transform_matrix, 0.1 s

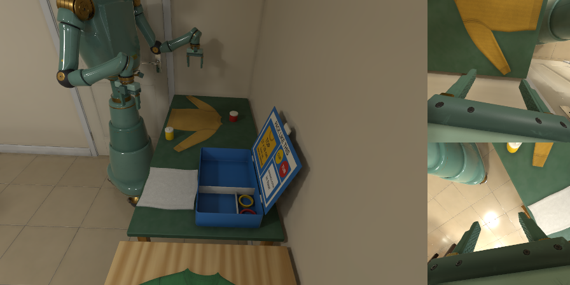R 286 -336 1053, -1 -1 -100, 99 -11 -1, 76. L 412 347 1061, 0 0 -100, -100 -10 0, 86. Base. Camera 893 -1243 1597, -15 79 -59, 97 23 5
right matrix: 0.110 0.994 -0.014 0.286 0.994 -0.110 -0.006 -0.336 -0.007 -0.014 -1.000 1.053; gripper: 0.076
left matrix: 0.095 -0.995 -0.004 0.412 -0.995 -0.095 0.003 0.347 -0.003 0.004 -1.000 1.061; gripper: 0.086
base: 0.000 0.000 0.000

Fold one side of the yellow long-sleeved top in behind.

right matrix: -0.056 0.998 -0.011 0.291 0.998 0.056 0.000 -0.338 0.001 -0.011 -1.000 1.055; gripper: 0.073
left matrix: -0.062 -0.998 -0.008 0.406 -0.998 0.062 -0.004 0.345 0.005 0.008 -1.000 1.062
